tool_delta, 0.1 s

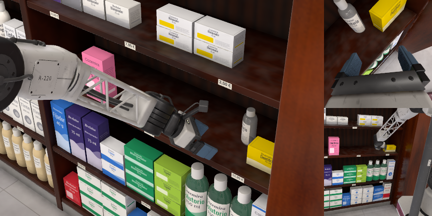R 103 954 1176, 78 62 14, 17 0 -98, 94. Camera 1036, -1 58 81, 100 2 0

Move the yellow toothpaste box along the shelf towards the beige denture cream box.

R500500501500501500497
